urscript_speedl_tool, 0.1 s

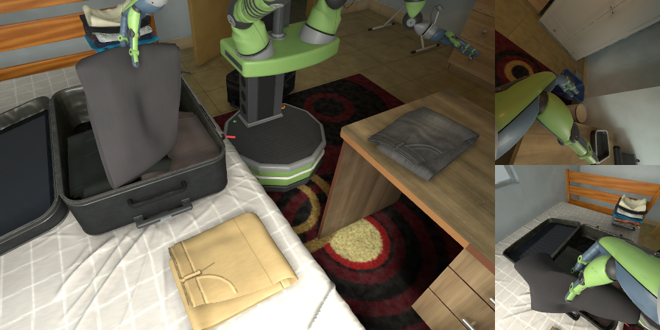R -292 377 755, -23 88 -42, -66 18 73, 14, tips 14 11 148, 22 40 144, 4 41 144. L 871 584 1215, 40 11 -91, -81 -43 -40, 118, tips 15 27 141, 23 -110 144, 6 -110 144. Camera 935, 0 71 71, 100 0 0

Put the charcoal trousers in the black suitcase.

speedl(in_tool([0.044, 0.181, -0.026, -0.01, 0.12, 0.73]), a=5) # right
rq_move(255) # right
set_thumb([0.000, 0.000, 0.000]) # right
set_index([0.000, 0.000, 0.000]) # right
set_middle([0.000, 0.000, 0.000]) # right
speedl(in_tool([0.000, 0.000, 0.000, 0.00, 0.00, 0.00]), a=5) # left
rq_move(0) # left
set_thumb([0.000, 0.000, 0.000]) # left
set_index([0.000, 0.000, 0.000]) # left
set_middle([0.000, 0.000, 0.000]) # left
